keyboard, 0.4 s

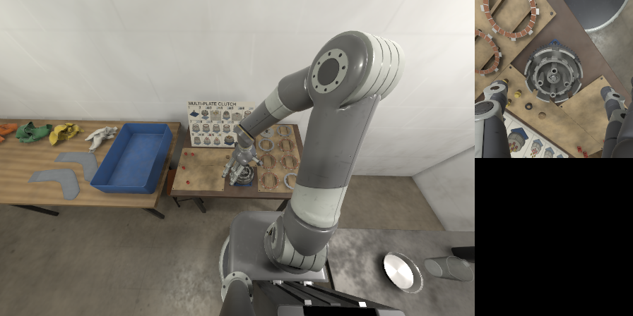R 35 740 427, 0 100 0, -73 0 -69, 151, tips 0 -87 178, 30 117 163, 0 88 179, -30 115 165. Camera 875, 0 84 55, 100 0 0

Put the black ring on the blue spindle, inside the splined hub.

> r2 x2 thumb 0 5 -2 index 0 6 -5 middle 0 -8 0 ring 0 2 -2
